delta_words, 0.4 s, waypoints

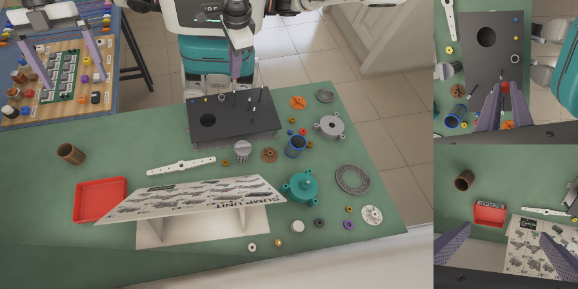R -381 448 417, 9 88 -47, 98 0 20, 128. L 36 533 514, 1 100 0, -28 0 96, 16. Base. Camera 1572, -3 90 44, 100 3 0

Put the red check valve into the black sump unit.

R right 0 tipaway 0 L left 40 down 60 away 22 ccw 8 close 16 B500500500
